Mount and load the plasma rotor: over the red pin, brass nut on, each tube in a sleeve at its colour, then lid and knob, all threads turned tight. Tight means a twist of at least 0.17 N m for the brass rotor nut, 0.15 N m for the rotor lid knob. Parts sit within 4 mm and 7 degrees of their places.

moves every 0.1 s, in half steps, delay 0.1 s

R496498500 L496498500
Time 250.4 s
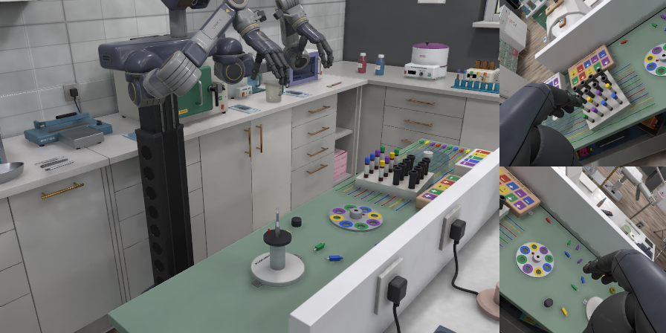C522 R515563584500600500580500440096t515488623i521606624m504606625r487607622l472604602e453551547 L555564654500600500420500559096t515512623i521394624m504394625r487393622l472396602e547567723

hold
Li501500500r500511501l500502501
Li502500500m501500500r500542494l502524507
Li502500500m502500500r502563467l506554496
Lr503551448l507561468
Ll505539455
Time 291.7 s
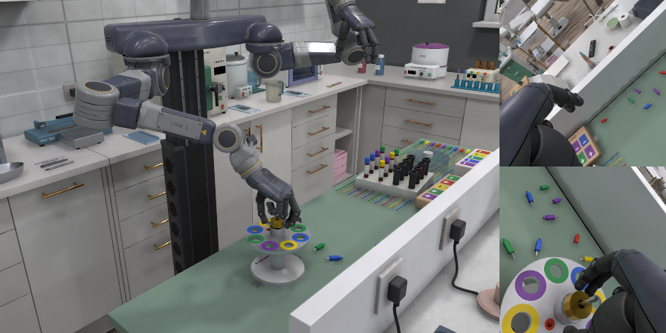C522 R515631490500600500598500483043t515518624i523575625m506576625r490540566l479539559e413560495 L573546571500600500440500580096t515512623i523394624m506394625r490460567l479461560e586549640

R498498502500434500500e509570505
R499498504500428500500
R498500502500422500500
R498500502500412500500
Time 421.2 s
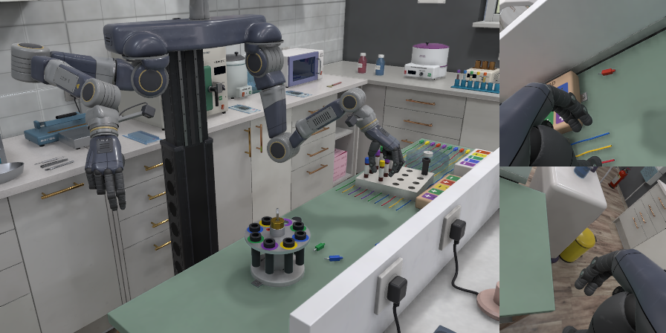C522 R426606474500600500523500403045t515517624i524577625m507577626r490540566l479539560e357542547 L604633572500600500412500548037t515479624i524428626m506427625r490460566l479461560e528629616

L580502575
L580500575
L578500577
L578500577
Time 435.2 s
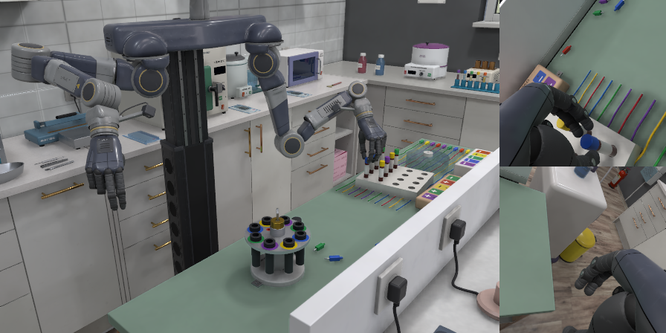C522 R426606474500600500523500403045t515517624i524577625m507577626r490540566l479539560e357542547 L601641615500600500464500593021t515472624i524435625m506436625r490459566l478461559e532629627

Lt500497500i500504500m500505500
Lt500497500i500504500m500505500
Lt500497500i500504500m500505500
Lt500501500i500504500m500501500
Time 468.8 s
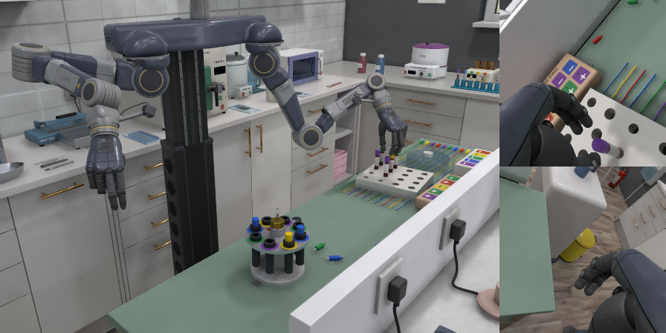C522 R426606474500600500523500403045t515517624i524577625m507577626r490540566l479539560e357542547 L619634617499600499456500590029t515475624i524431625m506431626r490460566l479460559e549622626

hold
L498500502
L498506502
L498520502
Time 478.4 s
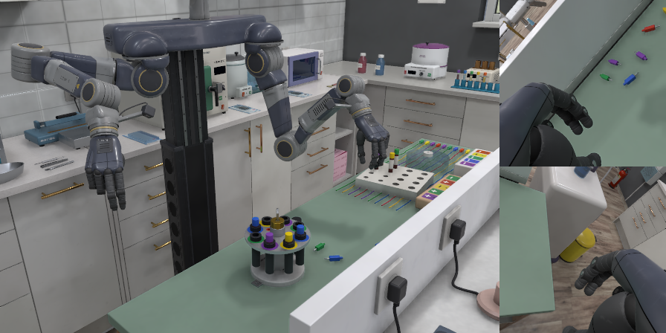C522 R426606474500600500523500403045t515517624i524577625m507577626r490540566l479539560e357542547 L590623567500600500451500587030t515476625i524431625m506431626r490460566l479460559e534627616

L548510595500498500500
L544510597
L540510598
L537510600500498502500
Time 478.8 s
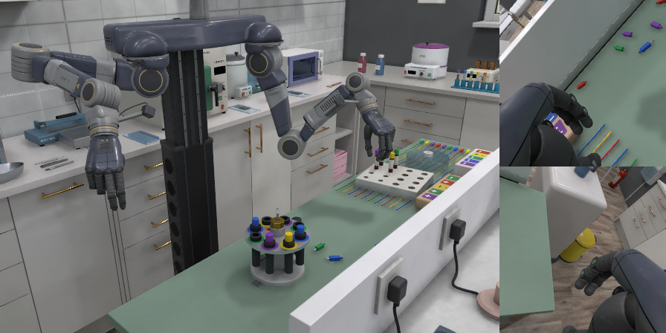C522 R426606474500600500523500403045t515517624i524577625m507577626r490540566l479539560e357542547 L600626588500600500450500587030t515476625i524431625m506431626r490460566l479460559e536627620

L533510601
L533510601502498500500
L533510601
L531508601
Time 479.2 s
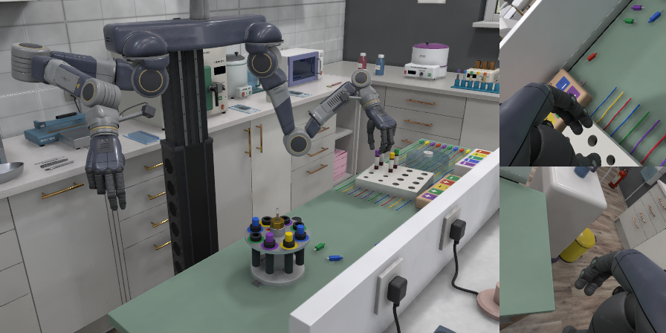C522 R426606474500600500523500403045t515517624i524577625m507577626r490540566l479539560e357542547 L608628610500600500449500586030t515476625i524431625m506431626r490460566l479460559e541626625

L531508601500498500500
L528510593
L524510580
L517516554
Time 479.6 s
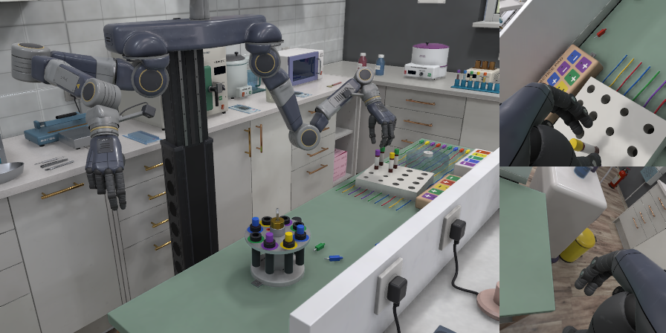C522 R426606474500600500523500403045t515517624i524577625m507577626r490540566l479539560e357542547 L614630631500600499448500586030t515476625i524431625m506431626r490460566l479460559e548623630

L508524529
L501518512
L499506504
L498500502
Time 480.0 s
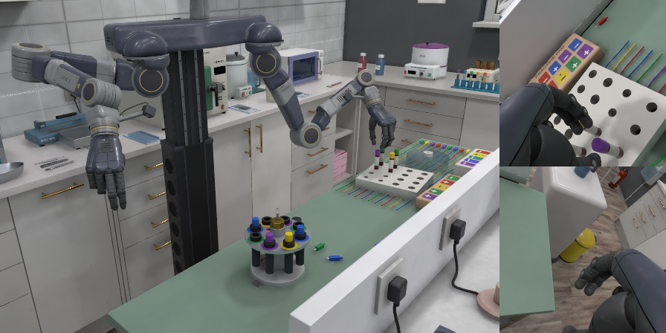C522 R426606474500600500523500403045t515517624i524577625m507577626r490540566l479539560e357542547 L615634634500600500448500586030t515476625i524431625m506431626r490460566l479460559e548623631

hold
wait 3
L498500500
hold
L498500500
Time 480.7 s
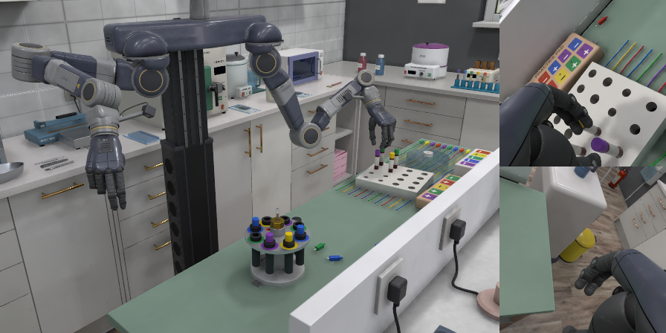C522 R426606474500600500523500403045t515517624i524577625m507577626r490540566l479539560e357542547 L615634634500600500448500586030t515476625i524431625m506431626r490460566l479460559e548623631

hold
hold
L498516502
L498532502t500494500i500504500m500505500
L498534502t500493500i500505500m500506500
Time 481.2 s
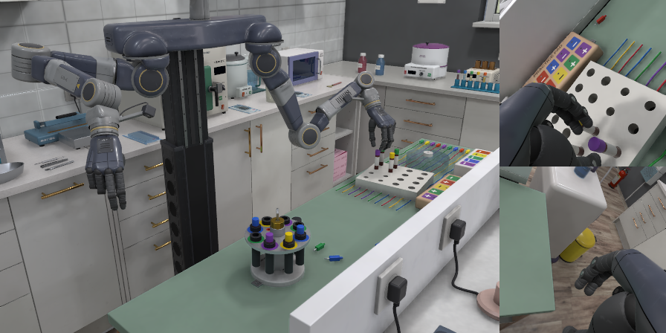C522 R426606474500600500523500403045t515517624i524577625m507577626r490540566l479539560e357542547 L615637634500600500448500586029t515476625i524431625m506431626r490460566l479460559e547623631

L498526502i500505500m500506499
L500514502t500494499i500505500m500506499
Lt500494500i500505500m500505500
Lt500495500i500505500m500504500
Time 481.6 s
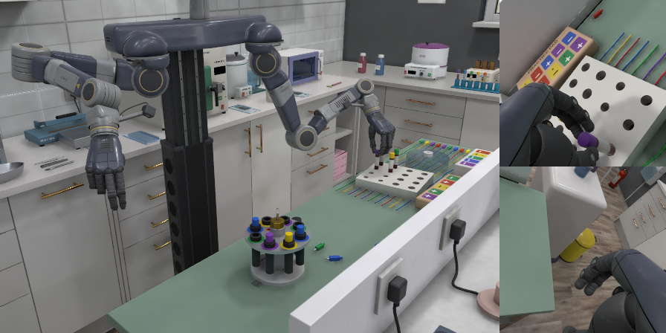C522 R426606474500600500523500403045t515517624i524577625m507577626r490540566l479539560e357542547 L615641634500600500448500586013t515467625i524439625m506439625r490460566l479460559e544625631

Lt500501500i500505500m500499500
L498494500t500496498i500501499m500502499
L498468500t500491497i499502498m500504498r500500499
L498440496t501488497i499502499r500500497l500500497
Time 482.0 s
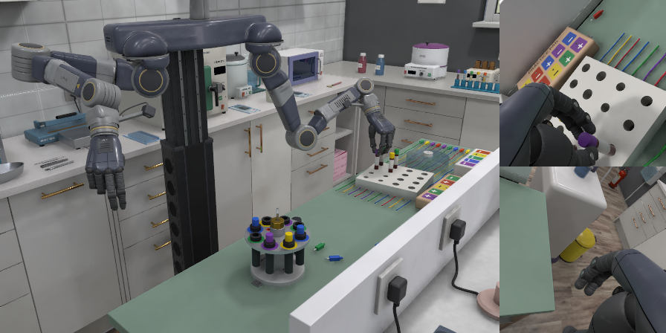C522 R426606474500600500523500403045t515517624i524577625m507577626r490540566l479539560e357542547 L615638634500600500448500586011t515466624i524440625m506440625r490460566l479460559e545624631

L488440465t501491497i499504499
L477456430t501492498m500505498r500500497l501500497
L469472409r500500497l501499498
L465480399t501492498l501499498
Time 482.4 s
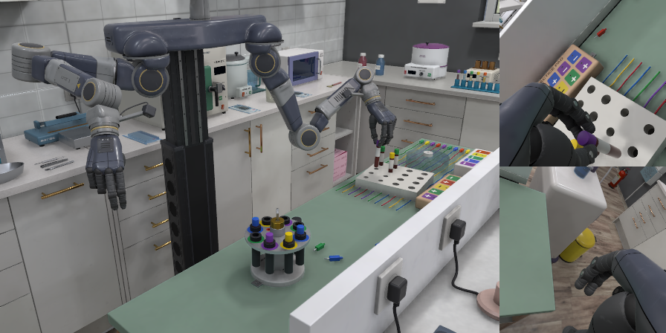C522 R426606474500600500523500403045t515517624i524577625m507577626r490540566l479539560e357542547 L611628621500600500448500586010t515465624i524440625m507440625r490460562l479460556e545624627

L465484399r500500497l500500498
L468484401l500500498
L468484401r500499497l500500498
L466484401
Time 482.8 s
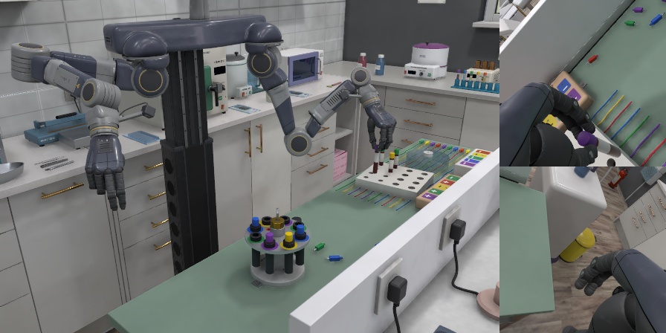C522 R426606474500600500523500403045t515517624i524577625m507577626r490540566l479539560e357542547 L603625598500600501448499586010t515465624i524440625m507440625r490460559l479460553e539626622

L463484400
L460486402r500499499l500499499
L456484405
L452484407
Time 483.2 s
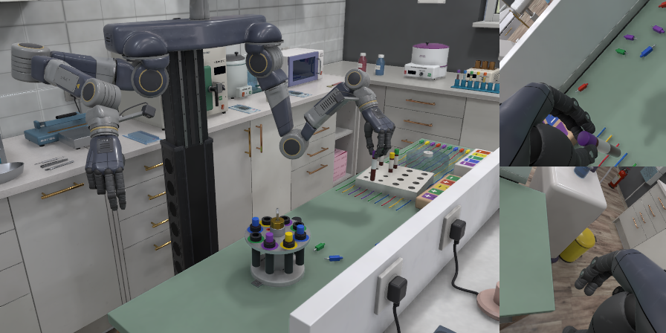C522 R426606474500600500523500403045t515517624i524577625m507577626r490540566l479539560e357542547 L594621575500600501448499586010t515465624i524440625m507440625r490459557l478459552e537627617

L447484410r500499499
L443484414
L439482417
L436482419
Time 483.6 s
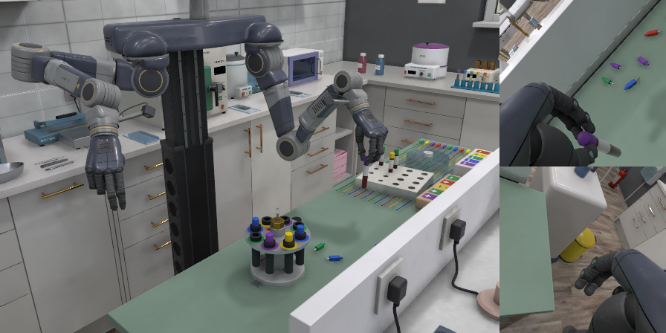C522 R426606474500600500523500403045t515517624i524577625m507577626r490540566l479539560e357542547 L582618555500600500448500586010t515465624i524440625m507440625r490458557l478459552e535626611

L430484422
L426484424
L423484429
L421484433
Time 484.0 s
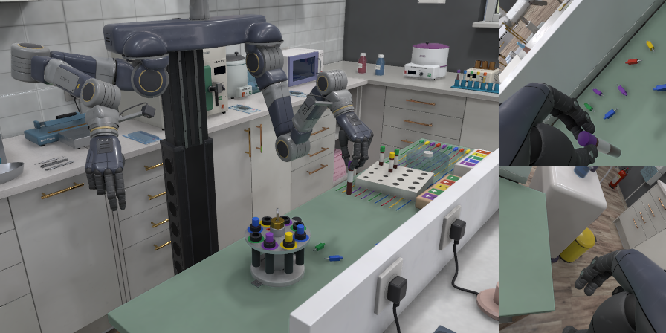C522 R426606474500600500523500403045t515517624i524577625m507577626r490540566l479539560e357542547 L565614537500600500448500586010t515465624i524440625m507440625r490458557l478459552e534623603

L418484438
L416484440498500500500t502491497m499505498r499499499
L414484440
L414484440
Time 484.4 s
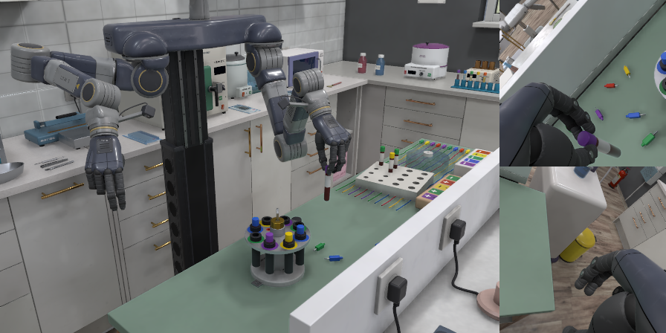C522 R426606474500600500523500403045t515517624i524577625m507577626r490540566l479539560e357542547 L546611522500600500448500585010t516465624i524440625m506440625r490457556l478459551e531620594

L414484440t501492498
L416484442
L423486447
L434490456t500492498
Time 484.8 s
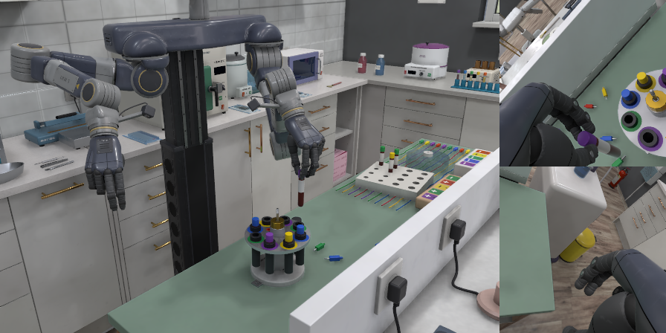C522 R426606474500600500523500403045t515517624i524577625m507577626r490540566l479539560e357542547 L527608509500600500448500585010t516465624i524440625m506441625r489457556l478459551e525613583

L456504471
L478518487
L492514499
L498504502
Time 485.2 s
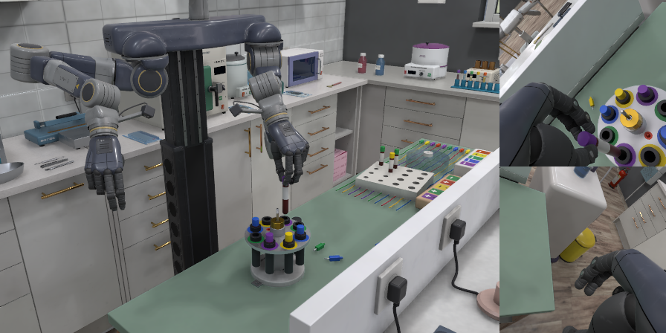C522 R426606474500600500523500403045t515517624i524577625m507577626r490540566l479539560e357542547 L521610504500600500448500585010t516466624i524440625m506441625r489457556l478459551e522613581

hold
hold
L500498504
hold
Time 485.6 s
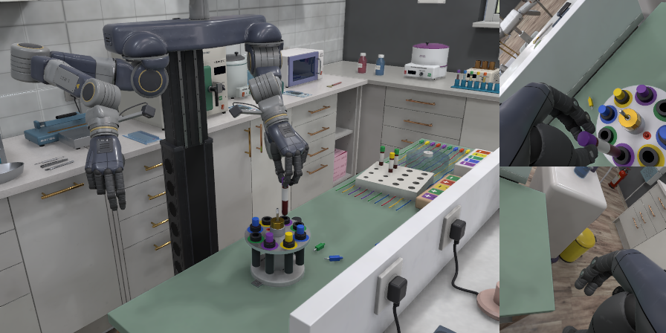C522 R426606474500600500523500403045t515517624i524577625m507577626r490540566l479539560e357542547 L521610504500600500448500585010t515466624i524440625m506441625r489457556l478459551e522613581

L501506506
L499518506
L499532506
L501546506
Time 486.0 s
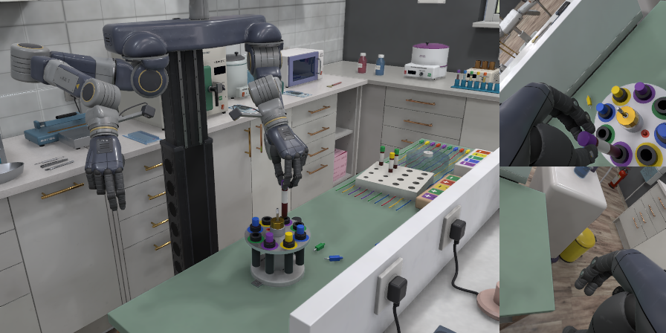C522 R426606474500600500523500403045t515517624i524577625m507577626r490540566l479539560e357542547 L520614504500600500448500585010t515466624i524440625m506441625r489457556l478459551e522615584

L500558504
L500570504
L500568504
L500552504
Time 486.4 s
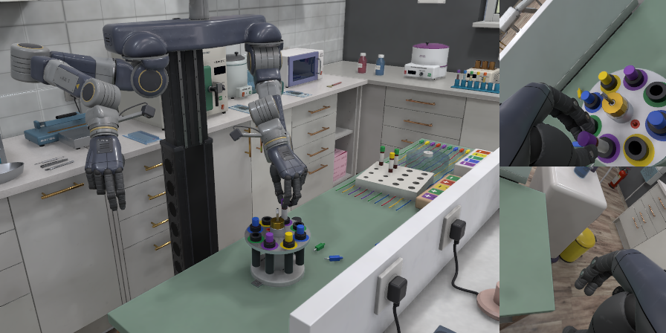C522 R426606474500600500523500403045t515517624i524577625m507577626r490540566l479539560e357542547 L520629505500600500448500585010t515466624i524440625m506441625r489457556l478459551e521620592

L500532504t500496499i500502499m500502499
L500514502t500499500i500500501m500501500
L500504502t500501500i500498500m500498500
Lt500503500i500497500m500497500
